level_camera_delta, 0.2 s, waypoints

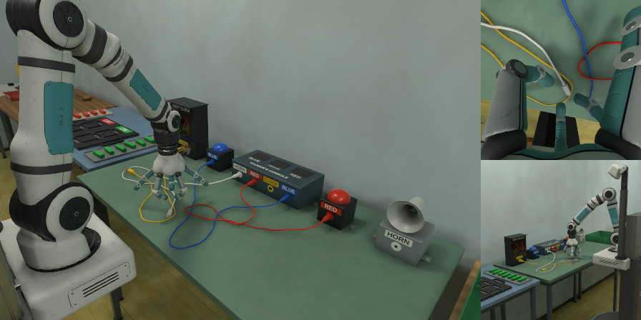R -213 527 892, 0 100 -1, 16 -1 -99, 44, tips 0 -30 133, 112 -37 129, 18 24 132, -18 24 133, -113 -36 129. Base. Camera 582, 1 41 91, 100 -2 0

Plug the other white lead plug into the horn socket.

R501504500500500500501t500499500i500501501m500500500r500500500l500500500 B500500500
